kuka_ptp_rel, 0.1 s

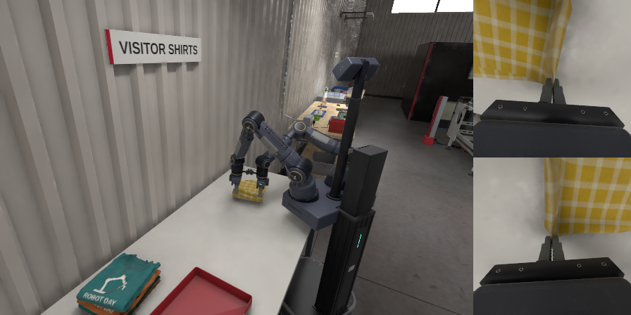R joints -40 83 34 75 -57 61 45, 304 253 72, 1 -2 -100, 76 -65 2, 3. L joints 27 37 1 108 -36 30 -126, 407 364 70, 1 -1 -100, -76 65 -2, 3. Torso joints 589. Base. Camera -775 1093 889, 79 -48 -39, -51 -86 4

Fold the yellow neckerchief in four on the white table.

R: PTP_REL {A1 -0.46, A2 0.97, A3 -0.25, A4 -0.46, A5 -0.11, A6 -0.69, A7 0.37}
R: GRIP(5.6)
L: PTP_REL {A1 0.39, A2 0.70, A3 -0.48, A4 0.06, A5 -0.54, A6 -0.84, A7 -0.01}
L: GRIP(2.5)
